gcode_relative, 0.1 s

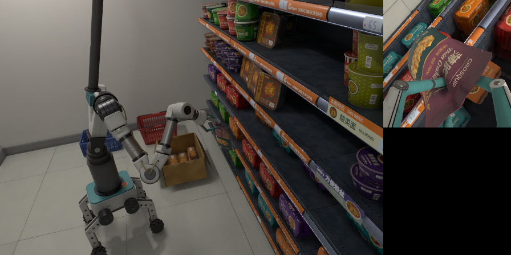R 672 -366 783, 76 7 -65, 65 -3 76, 14, tips 0 -5 199, 15 10 200, -14 10 200. Base. Camera -35 -1574 1614, 35 79 -51, 88 -46 -12

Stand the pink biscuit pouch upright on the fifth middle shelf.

G91 G1 X-4.4 Y-11.8 Z20.3 A0.9 B-0.2 C0.7 S0.5
